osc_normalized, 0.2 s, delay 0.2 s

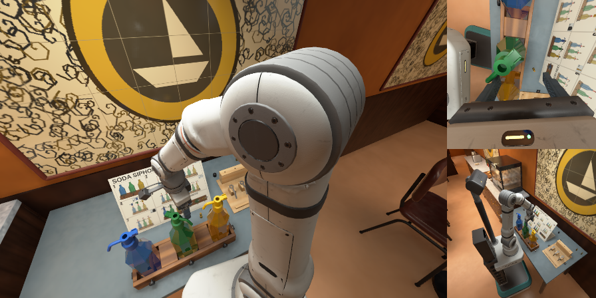R 354 183 1034, 1 0 -100, 93 36 1, 85. Base. Camera 5 126 1578, 73 -21 -65, -28 -96 0

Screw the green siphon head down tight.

[-0.047, 0.140, -0.006, 0.000, 0.000, 0.000, -0.55, 0.000, 0.000, 0.000]
